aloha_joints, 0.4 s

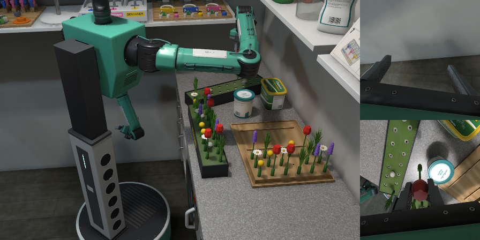R joints 81 59 -67 96 88 -106 34, 592 -390 1222, -2 0 -100, 4 -100 0, 30. L joints 33 4 -137 46 -140 90 -50, 330 286 586, 24 86 -44, 59 -49 -64, 110. Torso joints 799. Base. Camera -894 -1175 1939, 65 52 -56, 62 -79 -2
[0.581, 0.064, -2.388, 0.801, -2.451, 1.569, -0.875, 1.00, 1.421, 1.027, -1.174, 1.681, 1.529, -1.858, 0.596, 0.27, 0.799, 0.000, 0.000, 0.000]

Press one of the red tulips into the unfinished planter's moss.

[0.583, 0.065, -2.388, 0.807, -2.452, 1.572, -0.873, 1.00, 1.392, 0.849, -1.224, 1.490, 1.434, -1.780, 0.561, 0.00, 0.798, 0.000, 0.000, 0.000]
